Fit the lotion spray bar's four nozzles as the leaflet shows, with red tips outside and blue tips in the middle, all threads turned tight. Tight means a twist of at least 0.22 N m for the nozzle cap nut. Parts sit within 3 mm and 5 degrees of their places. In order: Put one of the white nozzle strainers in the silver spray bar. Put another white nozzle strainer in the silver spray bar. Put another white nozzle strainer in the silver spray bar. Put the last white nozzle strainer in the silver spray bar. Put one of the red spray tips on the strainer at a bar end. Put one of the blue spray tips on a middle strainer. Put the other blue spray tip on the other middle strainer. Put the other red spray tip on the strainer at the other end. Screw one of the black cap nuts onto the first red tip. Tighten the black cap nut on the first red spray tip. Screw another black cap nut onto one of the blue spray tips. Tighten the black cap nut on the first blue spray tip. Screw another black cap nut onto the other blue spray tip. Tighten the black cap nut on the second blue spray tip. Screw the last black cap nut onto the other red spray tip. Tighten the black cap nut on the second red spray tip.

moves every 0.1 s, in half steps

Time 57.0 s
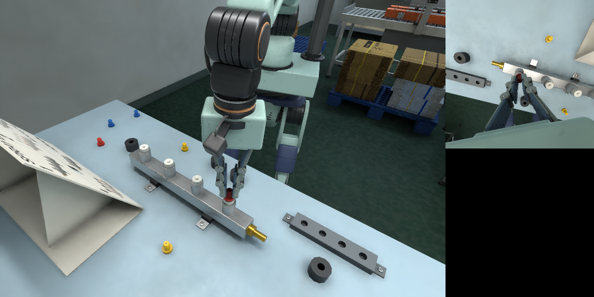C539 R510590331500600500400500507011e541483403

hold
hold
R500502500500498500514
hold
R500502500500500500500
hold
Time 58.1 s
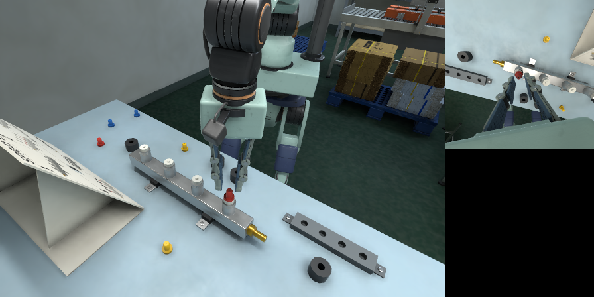C539 R509584332500600500400500507026e541480406

R456486559500504500500
R442500579500506500500
R436508589500508500500
R435512591502510500500
R436514589502514500500
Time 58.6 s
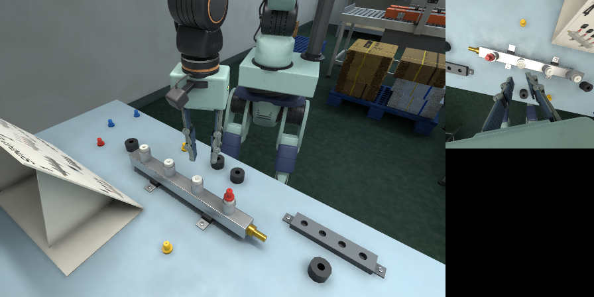C539 R494584353500600500401500513034e536471416

R436516589500516500500
R437516591500514500500
R437516591502514500500
R436516589502516501500
R435516589502516501500
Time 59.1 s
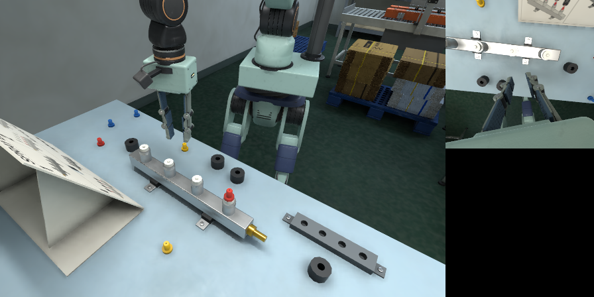C539 R476589377500600500404500527034e529467425

R436514589500514500500e475498516
R436516589500514500500e473500515
R438516586502514501500
R436516589502516501500
R436516589500516500500
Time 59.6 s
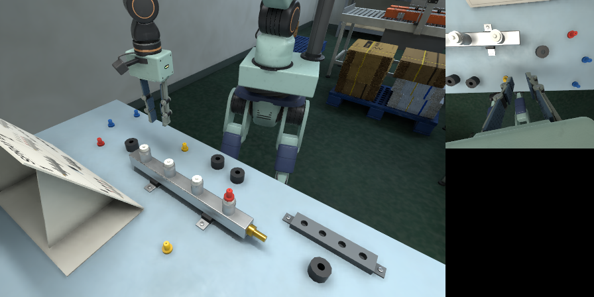C539 R459593401500600500408500540034e520468429

R435516591500514500500
R436516589500514500500
R438516586502516501500
R438518586502516501500
R436518589500514502500
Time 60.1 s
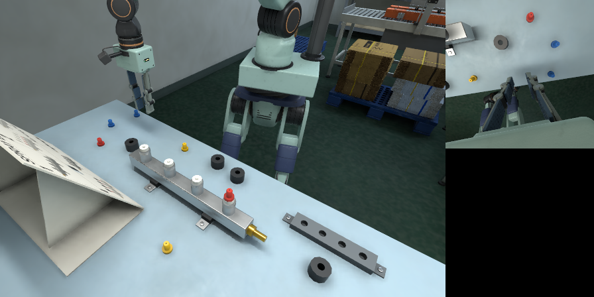C539 R441598425500600500415500553034e507471435

R436520589500514500500
R444520579500512500500
R457522561500510502500
R469520544500508502500
R483516523500504502500
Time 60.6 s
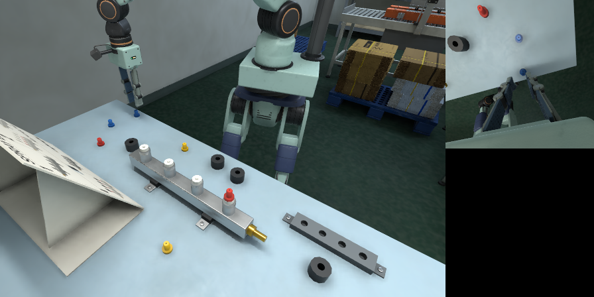C539 R428603444501600500421501561034e495478441

R494512508
R499506502
hold
hold
hold
hold
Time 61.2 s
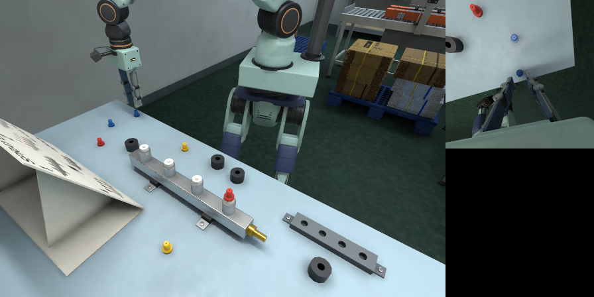C539 R427605445500600500421500562034e493479441

R500510500
R500520498
R500534498
R498538500
R498534500
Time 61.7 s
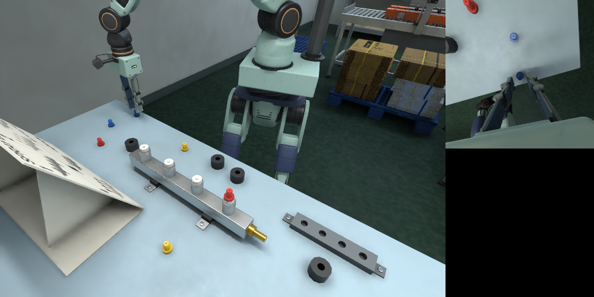C539 R427610445500600500421500562034e490482440

R500520500500502500500e492514492
R500508500
hold
R500500500
hold
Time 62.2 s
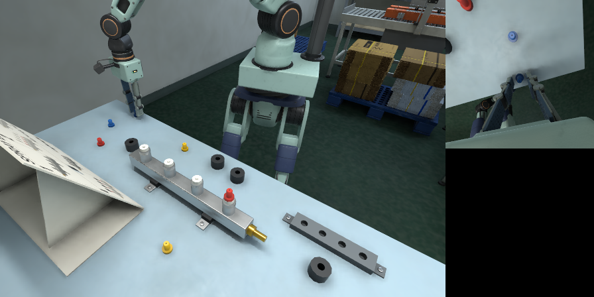C539 R426614445500600500422500563034e489484439

R500500500500500500466
hold
R500500500
hold
hold
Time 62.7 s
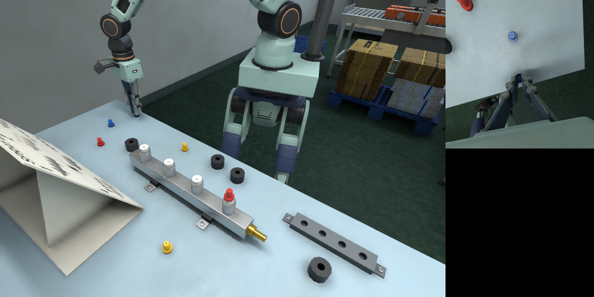C539 R426614445500600500422500563012e489484439

hold
R500498500
R501486498
R504472493
R518460471
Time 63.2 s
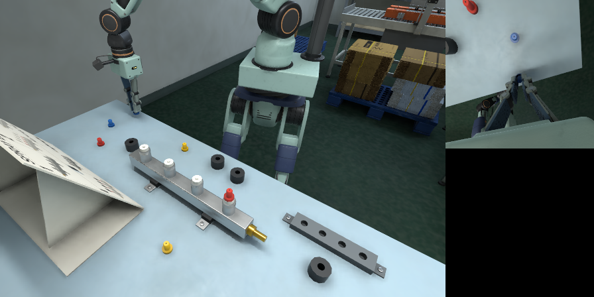C539 R427610444500600500422500563011e491482439

R533456447
R545456428
R555462417
R557466411
R557470411
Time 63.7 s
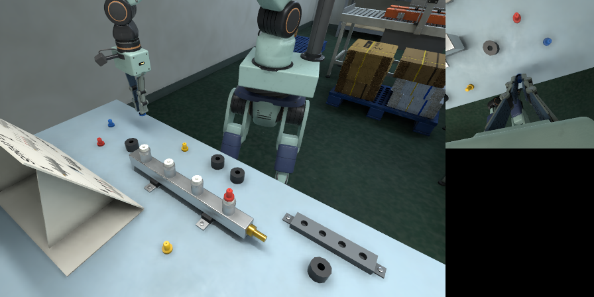C539 R441599423499600500422499563011e506473433

R555470411
R557470409
R557472409
R557472409
R559470408
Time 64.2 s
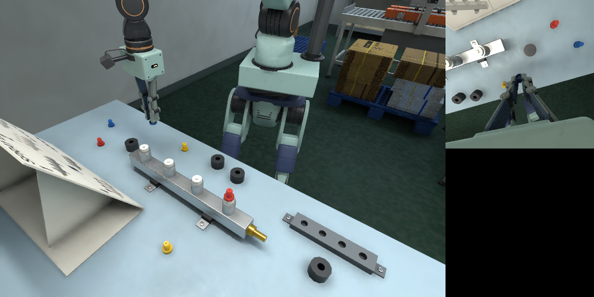C539 R457591398500600501422499563011e520469427

R559470410
R557470409
R557472409e538502477
R557472411e537504475
R557472411
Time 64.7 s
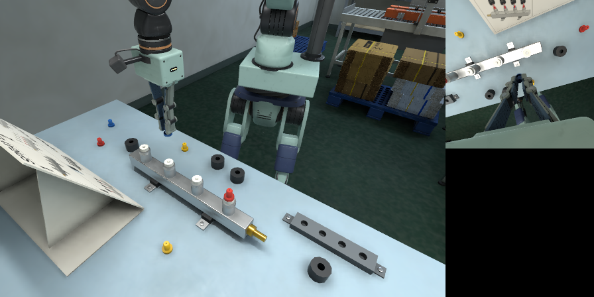C539 R473583373500600501422499563011e531469421

R557472409
R557476409
R555482411
R556488413
R549502427
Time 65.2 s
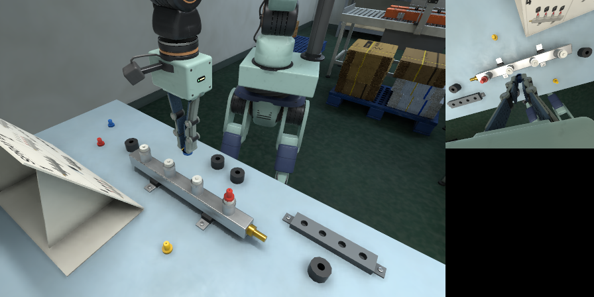C539 R487578351500600501422499563011e538473413

R535516447
R516522472
R506520488
R501512498
hold
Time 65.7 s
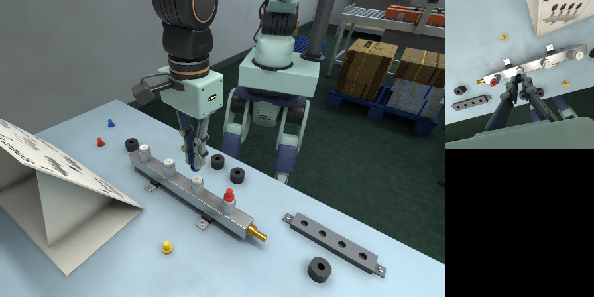C539 R492582344500600500422500563011e539477409

hold
hold
hold
R500512502
R503526503
R502534501
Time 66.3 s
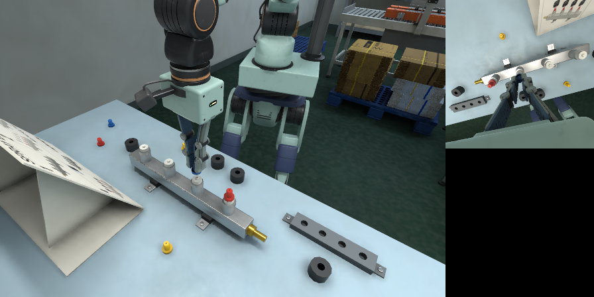C539 R492586344500600500422500563011e538478408

R500532502
R498524500
R500516500
R500508500
hold
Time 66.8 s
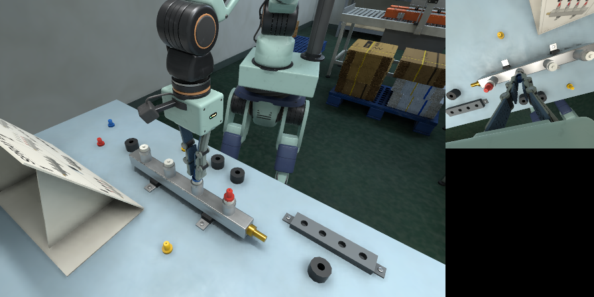C539 R492590344500600500422500563011e538480406

hold
R500500500500498500514
hold
R500500500500500500500
hold
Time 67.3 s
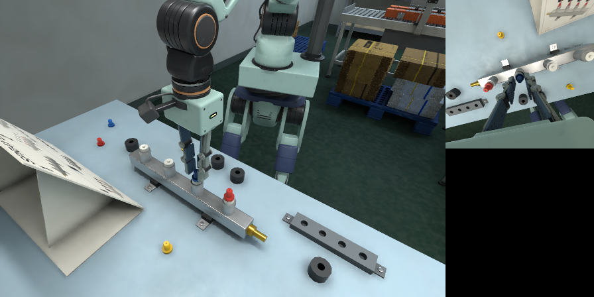C539 R492590344500600500422500562026e538479406

R500492500
R500478500
R495466503
R487464513
R468472532500500500508
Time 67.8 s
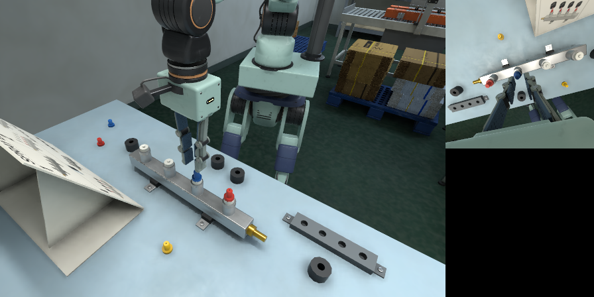C539 R490583346500600500422500562025e538477409

R447490555
R430504570500502500500e474488520
R424512577500504500500e470492519
R424516579e463496519
R422518580500502500500e461498517
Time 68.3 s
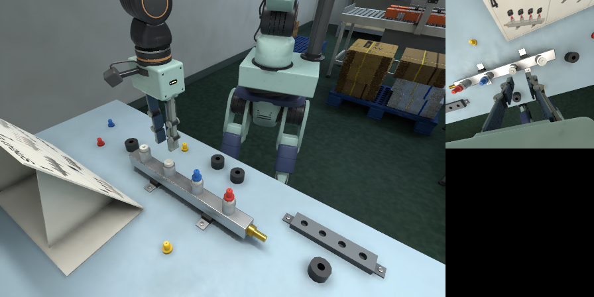C539 R471586366500600500423500564034e530474415

R420518580500504500500
R426520577
R424520579502504501500
R424520579
R422520578500504500500
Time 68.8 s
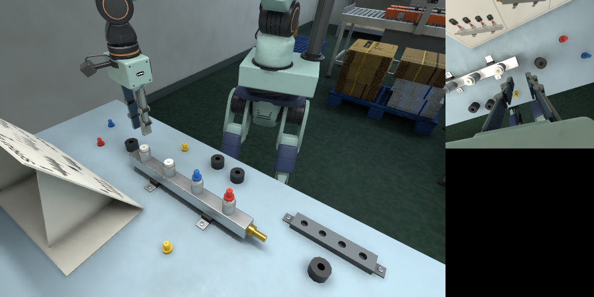C539 R450591387500600500425500566034e518475420

R424520577
R422518578500504502500
R424518577500504502500
R424520577
R424520577500502502500
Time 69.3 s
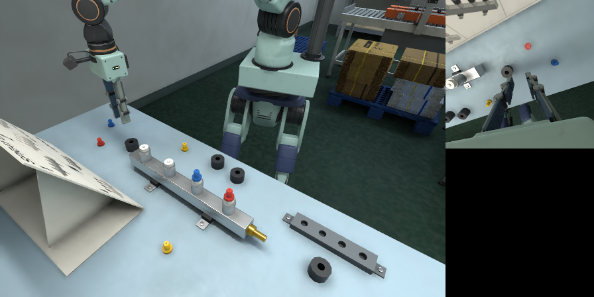C539 R428596409500600500427500568034e502481425

R424520577500504502500
R426522577500504500500e445538521
R433524567500504500500
R443526556
R464522537
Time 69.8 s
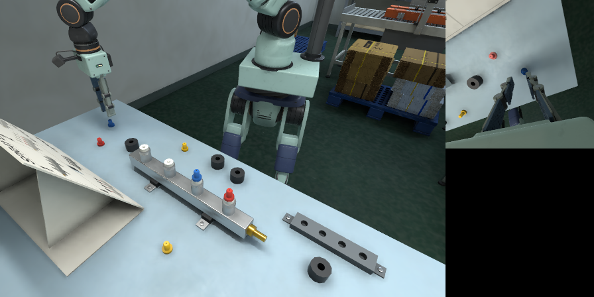C539 R410603427501600500429501570034e487491432

R480518521500502502500
R492512508
hold
hold
hold
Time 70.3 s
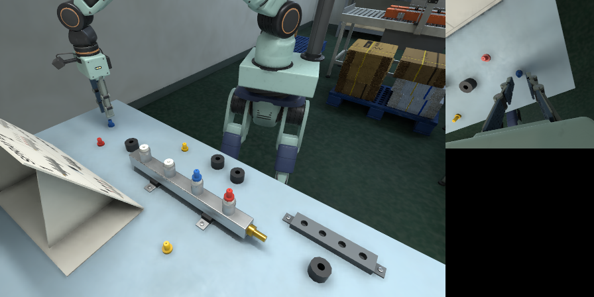C539 R409605428500600500429500571034e485493433

hold
hold
R501520498
R503540497
R501544498
R500536500
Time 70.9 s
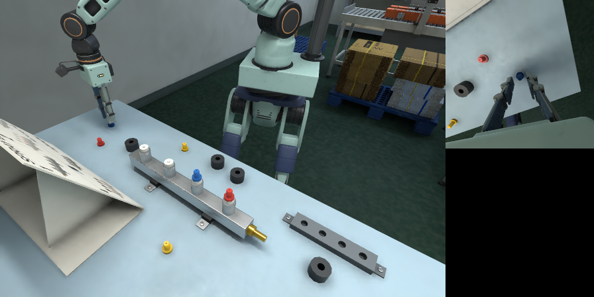C539 R409611428501600500429500571033e483496432

R500520500
hold
hold
R500500500500500500466
R500500500
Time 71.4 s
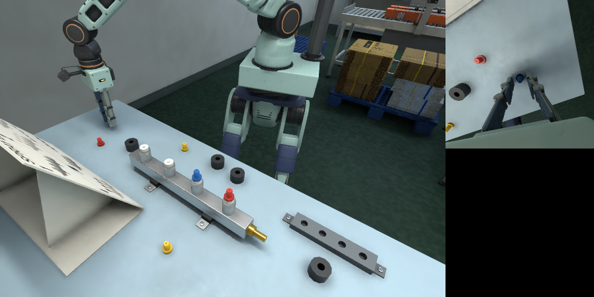C539 R409614428500600500429500571030e482497432

hold
hold
hold
hold
R500498500
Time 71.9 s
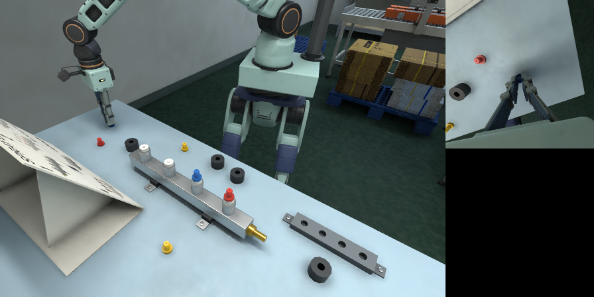C539 R409614428500600500429500571011e482497432

R502486500
R505470495
R523458476
R541450454
R557450435
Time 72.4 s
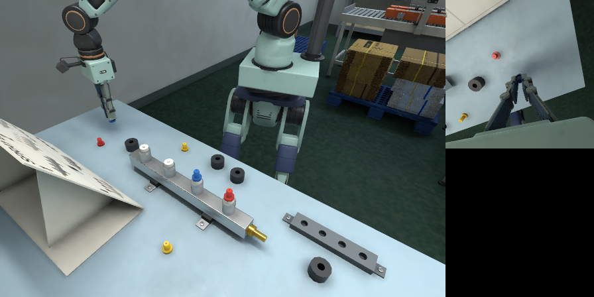C539 R415604421500600500429500571011e488490430

R565456427
R570460422
R571462424
R570462422
R570464422
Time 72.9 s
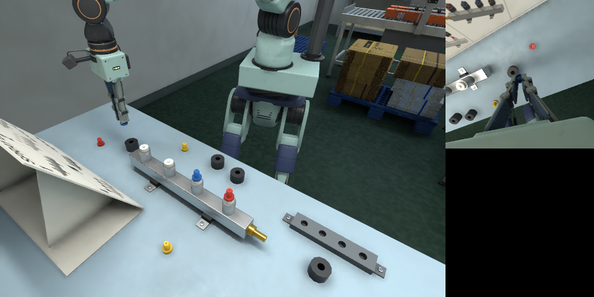C539 R435593400500600500429500571011e505480424

R570466422e559478478
R570466422
R570464422
R571464424
R570464422
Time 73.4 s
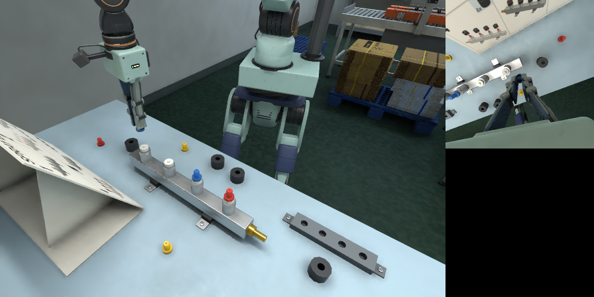C539 R454583379500600500430500571011e520474419

R572468420
R570472422
R567480425
R557498437
R542514453
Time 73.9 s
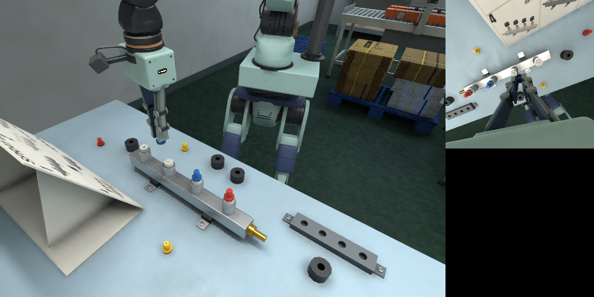C539 R472579360500600501430499571011e530474415

R524520472
R508518490
R502512500
hold
R500500500
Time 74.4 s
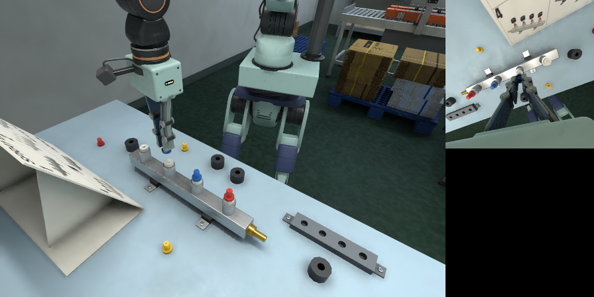C539 R474582358500600500429500571011e531476413

hold
hold
R500512500
R502524500
R502532500
R500530500
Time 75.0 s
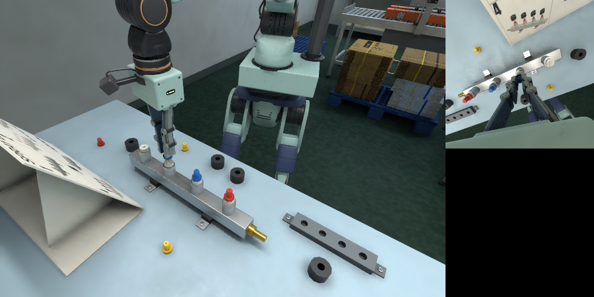C539 R474587357500600500429500571011e530477411

R499526502
R498518500
R500508500
hold
hold
hold
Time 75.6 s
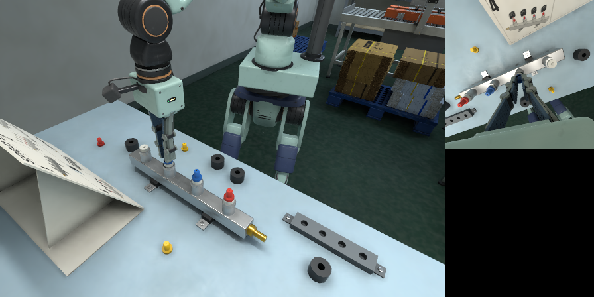C539 R474590357500600500429500571011e529478410

R500502500500500500514
hold
hold
hold
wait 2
R500490500
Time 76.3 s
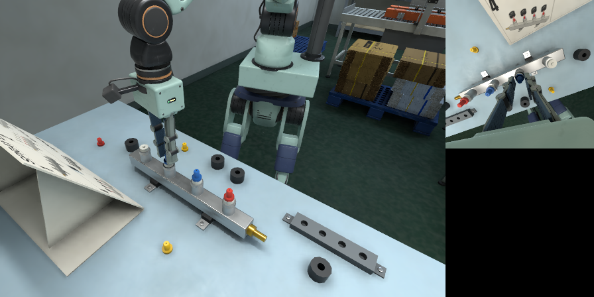C539 R474591357500600500429500571026e529478410

R500476500
R495466503
R486464509e504490509
R467474524500500500508
R440490541
